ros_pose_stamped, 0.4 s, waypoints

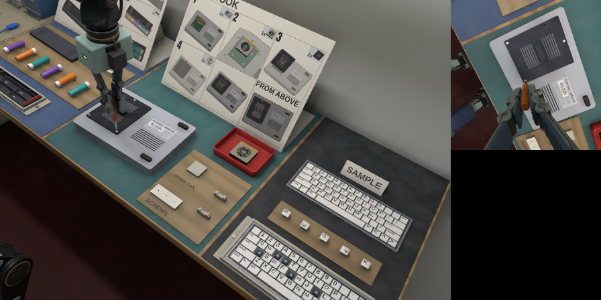R 463 -15 118, 0 0 -100, 99 -12 0, 11. Base. Camera 21 -596 739, 59 35 -73, 59 -80 9
pose: {position: {x: 0.4625, y: -0.0149, z: 0.1180}, orientation: {x: -0.748, y: -0.664, z: 0.001, w: 0.001}}
gripper: {position: 0.0113}
base: {forward: 0.0000, left: 0.0000, turn_left: 0.000}

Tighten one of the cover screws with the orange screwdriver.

pose: {position: {x: 0.4641, y: -0.0137, z: 0.1180}, orientation: {x: -0.359, y: -0.933, z: -0.002, w: 0.003}}
gripper: {position: 0.0060}
base: {forward: 0.0000, left: -0.0001, turn_left: 0.000}
